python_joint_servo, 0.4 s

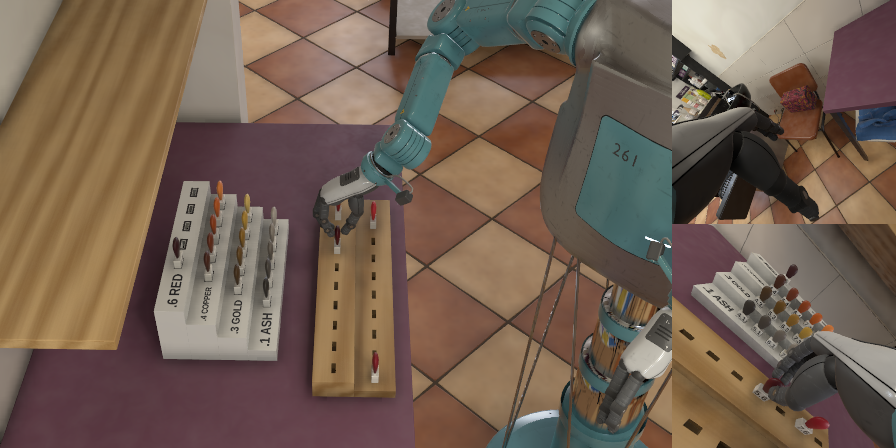R joints -33 58 -1 120 3 -65 87, 300 -472 96, 5 -5 -100, 71 -70 7, 11, tips 15 34 124, 24 59 126, 7 60 125. L joints 28 33 -36 140 19 -110 51, 373 169 269, 0 0 -100, -100 0 0, 96, tips 15 12 123, 21 -106 124, 4 -106 125. Torso joints 479. Base. Camera 1169 433 1247, -51 -54 -67, -72 69 0
right.servo_j([-0.578, 1.015, -0.012, 2.089, 0.048, -1.140, 1.526])
right.gripper.move(0.011)
right.move_thumb(0.015, 0.034, 0.124)
right.move_index(0.024, 0.059, 0.126)
right.move_middle(0.007, 0.060, 0.125)
left.servo_j([0.481, 0.568, -0.626, 2.446, 0.340, -1.913, 0.887])
left.gripper.move(0.096)
left.move_thumb(0.015, 0.012, 0.123)
left.move_index(0.021, -0.106, 0.124)
left.move_middle(0.004, -0.106, 0.125)
torso.move(0.479)
base.move(0.000, 0.000, 0.000)

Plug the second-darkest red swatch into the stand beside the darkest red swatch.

right.servo_j([-0.576, 1.011, -0.015, 2.085, 0.044, -1.135, 1.525])
right.gripper.move(0.000)
right.move_thumb(0.015, 0.037, 0.123)
right.move_index(0.024, 0.054, 0.125)
right.move_middle(0.007, 0.057, 0.124)
